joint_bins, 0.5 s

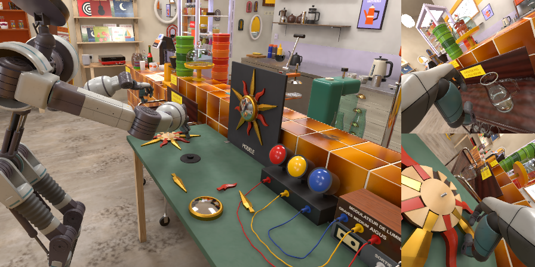R joints 89 -2 -92 69 56 -34 -20, 726 377 4, 43 7 -90, -3 100 7, 12, tips 24 35 133, 27 80 135, 9 56 81. L joints -8 45 37 124 8 -74 58, 475 715 147, 23 28 -93, -52 -78 -36, 18, tips 24 -31 133, 25 -85 135, 9 -54 93. Torso joints 481. Base. Camera 572 -1304 707, 12 92 -38, 99 -12 2

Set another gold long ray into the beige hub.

128 128 128 128 128 128 128 27 128 125 129 128 132 129 128 128 128 129 133 117 134 128 127 128 38 128 128 128 128 128 128 128 128 128 128 128 128 128
